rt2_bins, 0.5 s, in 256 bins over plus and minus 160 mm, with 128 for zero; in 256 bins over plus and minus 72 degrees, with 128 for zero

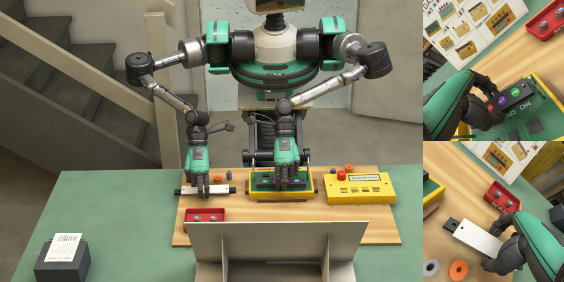R 553 -236 30, 1 2 -100, 100 1 1, 52, tips 15 13 124, 23 80 125, 6 80 125, -10 40 66, -21 39 60. L 566 1 64, 1 1 -100, -100 -1 -1, 29, tips 15 -23 125, 24 -67 125, 7 -67 125, -10 -43 56, -22 -42 51. Base. Camera 2077 -63 1151, -85 -8 -53, -6 100 -6

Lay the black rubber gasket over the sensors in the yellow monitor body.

0 128 128 128 128 128 128 162 128 131 128 128 122 128 128 123 128 128 128 128 128 128 128 128 128 131 128 128 128 159 128 141 130 129 120 129 128 120 130 128 128 128 128 128 128 128 128 128
